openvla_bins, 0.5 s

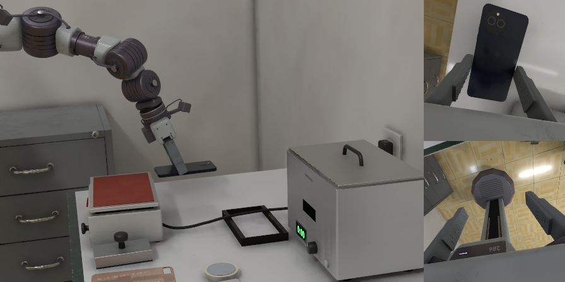R -473 -113 1372, 4 96 26, 22 24 -94, 104. L -81 64 1738, 39 86 32, 24 24 -94, 71. Camera 573, -4 -97 -26

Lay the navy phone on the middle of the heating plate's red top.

128 128 128 128 128 128 255 110 101 89 131 200 147 152
